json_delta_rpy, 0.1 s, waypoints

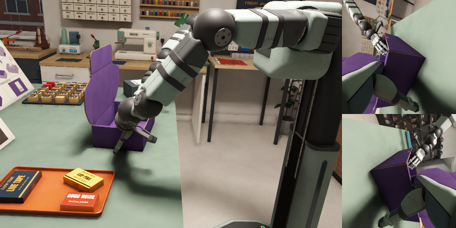R 558 -101 33, 45 8 -89, 13 98 15, 81, tips 12 -10 103, 18 88 105, 4 89 106, -11 90 102. L 586 141 28, 40 -17 -90, 11 99 -13, 81, tips 12 8 104, 18 -86 105, 3 -86 106, -10 -87 102. Base. Camera 472 964 442, -5 -93 -36, -100 3 5

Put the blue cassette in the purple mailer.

{"right": {"position": {"x": -3.6, "y": 0.2, "z": 29.6}, "rotation": {"roll": -0.1, "pitch": 0.5, "yaw": 0.4}, "thumb": {"thumb_x": 0.0, "thumb_y": 0.3, "thumb_z": 0.5}, "index": {"index_x": 0.0, "index_y": 1.1, "index_z": -0.4}, "middle": {"middle_x": 0.1, "middle_y": -0.7, "middle_z": -0.1}, "ring": {"ring_x": 0.1, "ring_y": 0.1, "ring_z": -0.1}}, "left": {"position": {"x": -2.9, "y": -0.8, "z": 26.5}, "rotation": {"roll": 0.1, "pitch": 0.1, "yaw": 0.8}, "thumb": {"thumb_x": 0.0, "thumb_y": 0.2, "thumb_z": 0.6}, "index": {"index_x": -0.1, "index_y": 0.4, "index_z": 0.7}, "middle": {"middle_x": 0.1, "middle_y": 0.2, "middle_z": 0.0}, "ring": {"ring_x": -0.1, "ring_y": -0.6, "ring_z": 0.0}}, "base": {"forward": -0.4, "left": 0.4, "turn_left": 0.0}}
